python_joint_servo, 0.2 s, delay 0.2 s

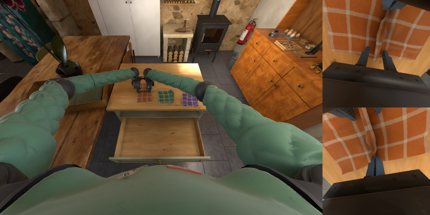R joints 61 4 -83 54 65 -74 -39, 890 116 798, 0 4 -100, 100 0 0, 2. L joints 66 32 -92 70 76 -68 -50, 892 222 802, 0 -4 -100, -100 1 0, 38. Torso joints 853. Base. Head 0 55. Camera 141 4 1601, 57 0 -83, 0 -100 0
right.servo_j([1.071, 0.077, -1.457, 0.942, 1.137, -1.299, -0.687])
right.gripper.move(0.002)
left.servo_j([1.147, 0.565, -1.602, 1.217, 1.334, -1.179, -0.879])
left.gripper.move(0.038)
torso.move(0.853)
base.move(0.000, 0.000, 0.000)
head.move(0.001, 0.959)

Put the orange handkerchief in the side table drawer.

right.gripper.move(0.000)
left.servo_j([1.142, 0.561, -1.601, 1.208, 1.332, -1.174, -0.884])
